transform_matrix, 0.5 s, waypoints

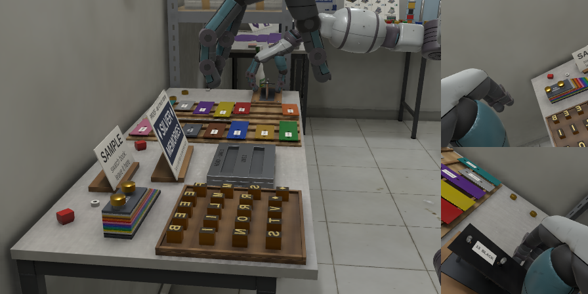R 640 -567 36, 6 1 -100, 100 3 6, 56, tips 21 19 153, 30 95 154, 6 95 154. L 580 469 291, 0 0 -100, -98 -20 0, 119, tips 22 14 152, 30 -130 154, 6 -130 154. Base. Camera 545 1114 415, 14 -93 -34, -99 -15 0
right matrix: -0.035 0.998 0.057 0.640 0.999 0.035 0.007 -0.567 0.005 0.057 -0.998 0.036; gripper: 0.056; thumb: 0.021 0.019 0.153; index: 0.030 0.095 0.154; middle: 0.006 0.095 0.154
left matrix: 0.198 -0.980 -0.003 0.580 -0.980 -0.198 -0.004 0.469 0.003 0.003 -1.000 0.291; gripper: 0.119; thumb: 0.022 0.014 0.152; index: 0.030 -0.130 0.154; middle: 0.006 -0.130 0.154
base: 0.000 0.000 0.000

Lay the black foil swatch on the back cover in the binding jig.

right matrix: -0.035 0.998 0.057 0.637 0.999 0.035 0.008 -0.567 0.006 0.057 -0.998 0.047; gripper: 0.061; thumb: 0.021 0.018 0.153; index: 0.030 0.099 0.154; middle: 0.006 0.099 0.154
left matrix: 0.199 -0.980 -0.001 0.580 -0.980 -0.199 -0.004 0.468 0.003 0.002 -1.000 0.291
